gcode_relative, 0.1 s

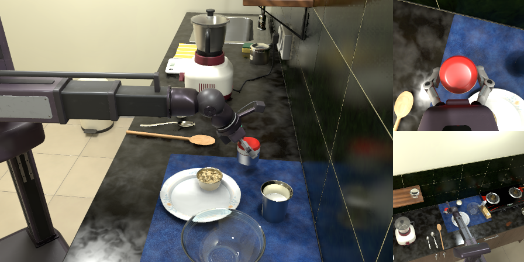R 566 626 928, 27 54 -80, 89 -46 -1, 61. Camera 1145 -29 1523, -66 53 -53, 63 78 0

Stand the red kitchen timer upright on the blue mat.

G91 G1 X0.1 Y0.2 Z-7.1 A0.0 B0.0 C0.0 S49.8
